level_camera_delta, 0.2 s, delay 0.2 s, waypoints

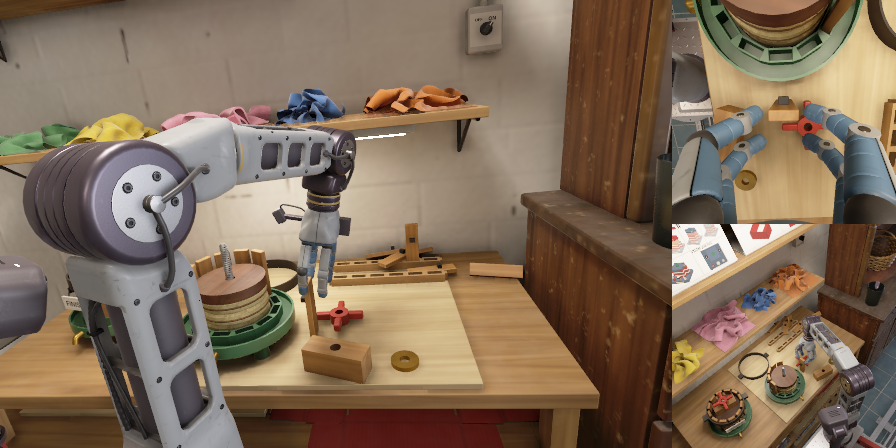R -74 330 680, -20 98 3, 13 0 99, 43, tips 18 -30 147, 18 29 146, -18 29 147, -18 -29 146. Base. Camera 458, -3 31 95, 99 11 0

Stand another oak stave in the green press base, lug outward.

R501501499500501500489t500507500i500493500m500493500r500507500 B500500500
